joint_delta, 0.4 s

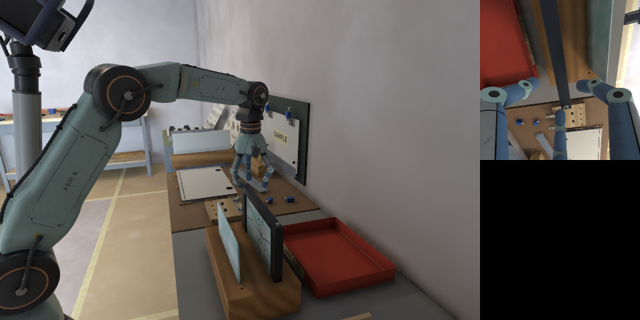R joints -24 20 72 -4 79 -116, 486 209 1058, -1 1 -100, -76 64 1, 60, tips 0 -42 146, 31 18 146, -31 18 146. Torso joints 188. Base. Camera 239 -539 1374, 26 92 -30, 96 -28 -2

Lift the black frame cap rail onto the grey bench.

R530485520501493900505t500502500i505503501m495503501
